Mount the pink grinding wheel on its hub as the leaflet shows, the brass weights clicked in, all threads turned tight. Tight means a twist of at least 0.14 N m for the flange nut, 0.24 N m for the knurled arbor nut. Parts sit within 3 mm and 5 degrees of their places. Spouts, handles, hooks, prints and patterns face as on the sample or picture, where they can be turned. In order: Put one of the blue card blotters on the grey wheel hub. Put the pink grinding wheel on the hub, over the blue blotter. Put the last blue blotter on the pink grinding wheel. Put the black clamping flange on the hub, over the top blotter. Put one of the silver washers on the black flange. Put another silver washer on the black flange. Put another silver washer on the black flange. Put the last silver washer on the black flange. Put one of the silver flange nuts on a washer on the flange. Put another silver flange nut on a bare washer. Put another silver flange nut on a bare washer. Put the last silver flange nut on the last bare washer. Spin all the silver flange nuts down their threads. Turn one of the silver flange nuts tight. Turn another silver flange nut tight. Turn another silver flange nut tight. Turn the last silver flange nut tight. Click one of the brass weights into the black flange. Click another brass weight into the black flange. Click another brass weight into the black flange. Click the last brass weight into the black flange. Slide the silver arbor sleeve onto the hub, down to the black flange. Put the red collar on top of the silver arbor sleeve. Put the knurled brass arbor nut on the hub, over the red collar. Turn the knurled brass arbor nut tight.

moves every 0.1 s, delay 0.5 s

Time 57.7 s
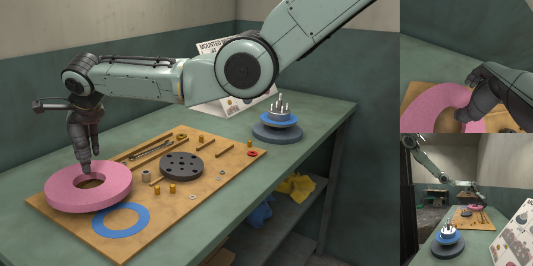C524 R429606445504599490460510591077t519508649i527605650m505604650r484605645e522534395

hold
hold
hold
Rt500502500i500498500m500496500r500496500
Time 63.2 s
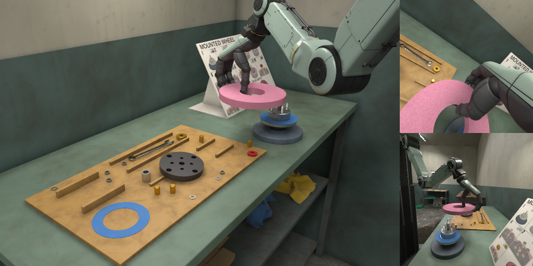C524 R531579519509599492427512567053t520519649i528592650m505591650r484586645e573543427

R507499504
hold
hold
hold
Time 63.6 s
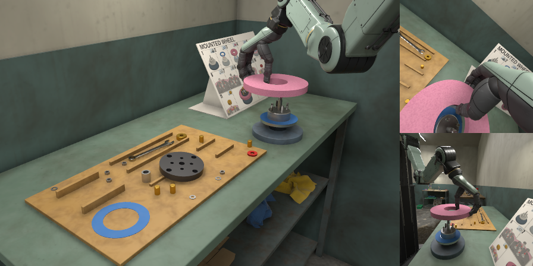C524 R549576532510599491422514562053t520519649i528592650m505591650r484586645e580535439

hold
R500496499498500497500
hold
hold
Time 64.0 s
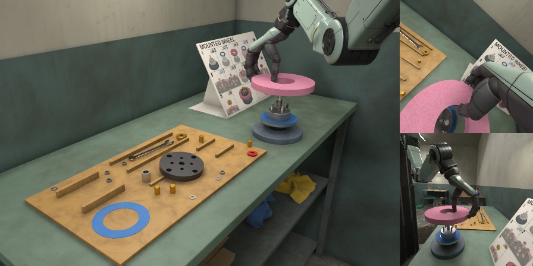C524 R554577536510599491421513560053t520519649i528592650m505591650r484586645e582532442

hold
hold
R500495498
hold
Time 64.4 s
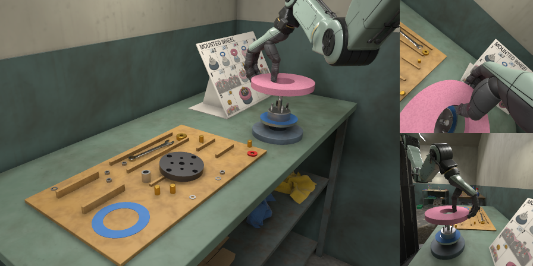C524 R554577535511599491421514560053t520519649i528592650m505591650r484586645e582532442

R500495498
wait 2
R500501499
R499507498
R499514498499500499500
R499519499
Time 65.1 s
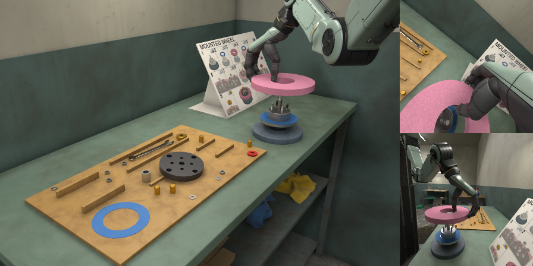C524 R554577535511599491421514560053t520519649i528592650m505591650r484586645e582532442

R500521499
R500521499
R500519499
R500515498
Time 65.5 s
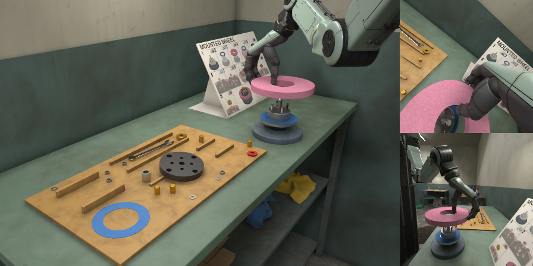C524 R554581535511599491421514560053t520519649i528592650m505591650r484586645e582533441

R500509499
R500505499
R500502499
R500501499
